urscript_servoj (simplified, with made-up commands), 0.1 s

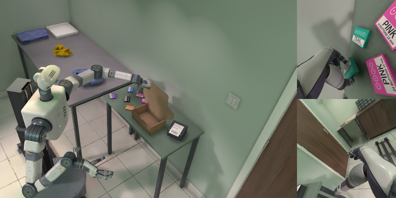R joints -3 29 12 144 17 -65 100, 503 -279 961, 77 58 -28, 60 -80 -2, 96, tips 15 -12 123, 21 106 124, 4 106 125, -13 107 122, -28 104 102. L joints 71 68 -75 69 41 -59 17, 608 671 836, -14 55 -82, -97 -24 0, 28, tips 14 -17 124, 15 -75 125, 6 -44 67, -9 -40 60, -21 -40 54. Torso joints 573. Base. Camera 746 -1158 2242, -4 77 -64, 99 13 9
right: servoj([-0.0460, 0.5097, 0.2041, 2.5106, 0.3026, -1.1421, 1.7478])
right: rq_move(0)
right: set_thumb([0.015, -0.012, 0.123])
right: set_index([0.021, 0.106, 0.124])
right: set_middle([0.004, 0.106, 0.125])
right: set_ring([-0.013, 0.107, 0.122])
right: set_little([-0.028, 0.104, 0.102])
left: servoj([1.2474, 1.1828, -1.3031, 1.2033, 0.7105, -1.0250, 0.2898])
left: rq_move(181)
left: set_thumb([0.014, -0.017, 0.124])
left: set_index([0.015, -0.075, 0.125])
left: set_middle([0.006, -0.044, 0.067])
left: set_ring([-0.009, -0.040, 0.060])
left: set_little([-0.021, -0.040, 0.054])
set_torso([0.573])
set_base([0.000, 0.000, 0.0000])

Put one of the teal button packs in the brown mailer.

left: servoj([1.2953, 1.2469, -1.2642, 1.3178, 0.7801, -1.0861, 0.1938])
left: rq_move(221)
left: set_thumb([0.015, -0.022, 0.123])
left: set_index([0.016, -0.069, 0.124])
left: set_middle([0.006, -0.045, 0.065])
left: set_ring([-0.010, -0.041, 0.059])
left: set_little([-0.021, -0.041, 0.053])
